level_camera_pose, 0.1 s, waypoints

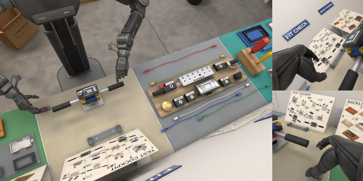R -432 906 292, 49 85 19, 41 -4 -91, 68, tips 12 -1 105, 19 80 106, 5 80 105, -9 34 56, -18 32 50. L -19 822 420, -5 87 -50, 8 50 86, 23, tips 13 -14 105, 13 -64 105, 5 -36 62, -8 -34 55, -18 -33 50. Base. Camera 1015, 8 92 39, 100 -9 0
R392726323549585519541496409068t500500500i500500500m500500500r500500500l500500500 L495706355495587450508550586023t500500500i500500500m500500500r500500500l500500500 B500500500

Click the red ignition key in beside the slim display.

R384732321548586518541496409069m500500499l501500499 L495706355495587450508550586024i500499500 B501500500
